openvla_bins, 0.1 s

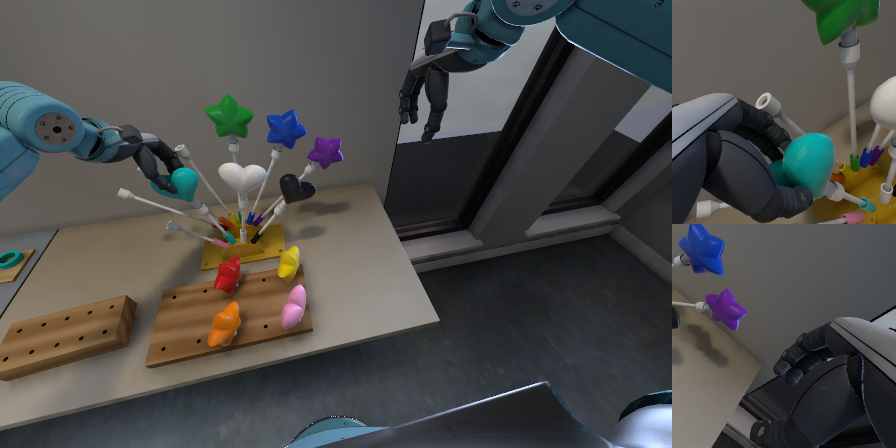R 136 -164 423, 0 67 75, -23 -73 65, 49, tips 15 15 124, 24 79 125, 6 79 125. L -337 -89 530, 22 62 75, 20 73 -66, 33, tips 15 -24 124, 24 -72 125, 6 -73 125. Base. Head -13 48. Camera 626, 0 -67 -74

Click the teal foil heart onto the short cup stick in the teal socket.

128 128 128 128 128 128 132 128 128 128 128 128 128 128 128 128 128 129 129 128 128 128 50 128 128 128 128 128 128 128 128 128 128 128 128 128 128
